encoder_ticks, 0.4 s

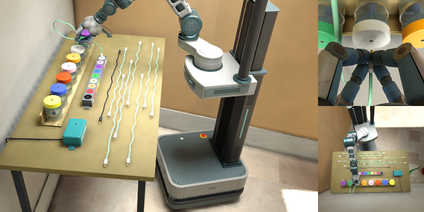R joints 66 -57 29 99 7 13 -39, 682 -283 155, 60 -21 -77, 75 49 44, 12, tips 0 -13 155, 10 0 154, 0 18 157, -18 0 157. Torso joints 581. Base. Camera 729 1456 1049, -22 -76 -61, -97 23 6
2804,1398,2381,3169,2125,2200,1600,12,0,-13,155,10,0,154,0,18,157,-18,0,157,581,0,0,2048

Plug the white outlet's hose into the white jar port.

2807,1381,2400,3199,2149,2129,1609,0,0,-13,155,9,0,153,0,9,153,-9,0,153,581,0,0,2048
